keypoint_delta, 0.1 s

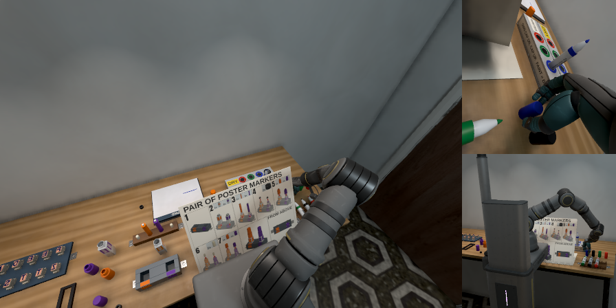R 277 729 492, 0 100 1, -85 0 53, 32, tips 13 17 105, 20 61 105, 5 62 105. Base. Camera 763, 0 69 72, 100 0 0

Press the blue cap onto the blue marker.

R500500500490500506510500494t500507500i500496500m500495500 B500500500
